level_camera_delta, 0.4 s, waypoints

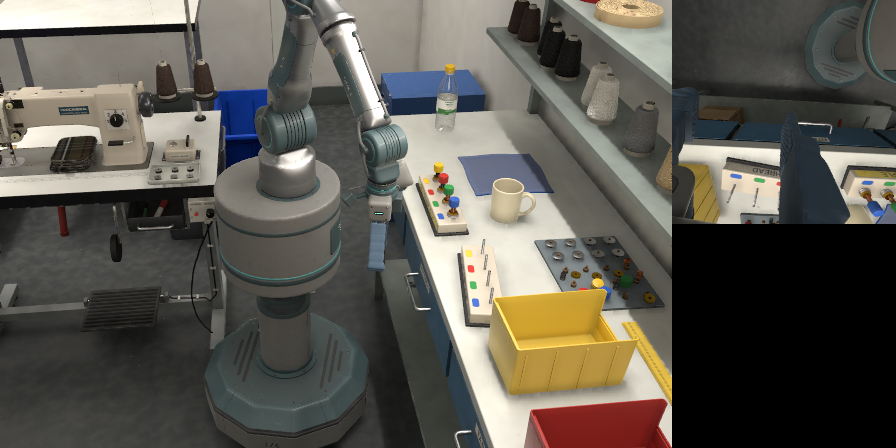R 94 899 1242, 0 100 0, 12 0 99, 90. Camera 1025, 0 56 83, 100 0 0

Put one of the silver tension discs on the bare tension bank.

R500572500500500500500
